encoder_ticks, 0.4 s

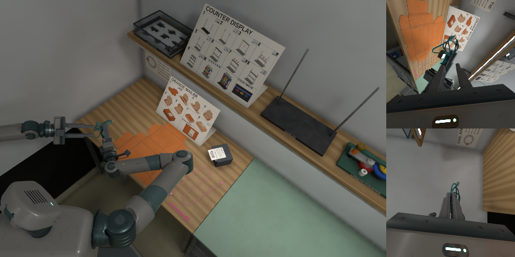R joints 72 37 -101 135 -26 -82 5, 631 -55 1142, 95 31 0, 0 0 -100, 5. L joints 91 49 -99 121 93 -12 -59, 580 3 1176, 26 -91 -33, 67 -7 74, 34. Torso joints 790. Base. Camera -154 -392 2308, 57 -10 -82, -1 -99 11
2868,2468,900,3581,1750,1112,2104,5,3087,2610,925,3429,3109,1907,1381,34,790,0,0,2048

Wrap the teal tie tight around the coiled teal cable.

2857,2442,909,3582,1754,1050,2087,0,2889,2630,1069,3465,2745,1939,1386,34,790,0,0,2048
